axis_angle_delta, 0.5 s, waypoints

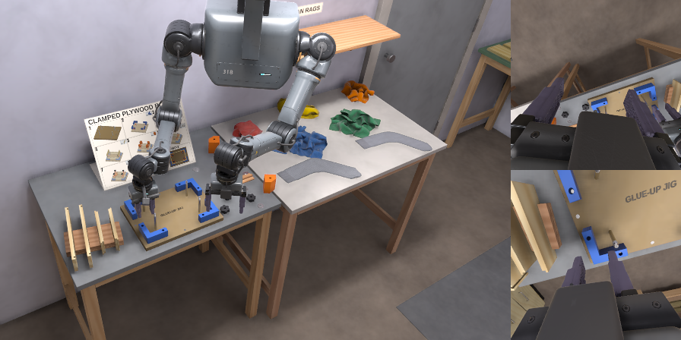R 389 -339 133, 0 0 -100, -45 90 0, 38. L 532 -54 318, 1 0 -100, 0 -100 0, 94. Base. Camera 1651 -55 1420, -76 6 -64, 0 100 8

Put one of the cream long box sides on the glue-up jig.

right position: 10.3 -17.4 -0.8; rotation: -0.06 -0.08 -1.00 5.3
left position: 0.0 0.0 0.0
base: 0.0 0.0 0.0
